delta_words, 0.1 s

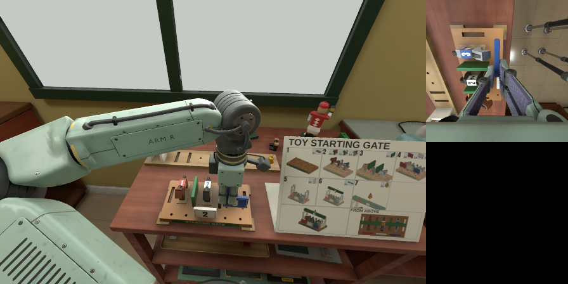R 38 396 269, 0 100 0, -8 0 -100, 8. Base. Camera 530, 0 62 78, 100 0 0

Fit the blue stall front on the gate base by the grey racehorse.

R left 1 down 33 near 4 tipaway 0 close 8 B500500500
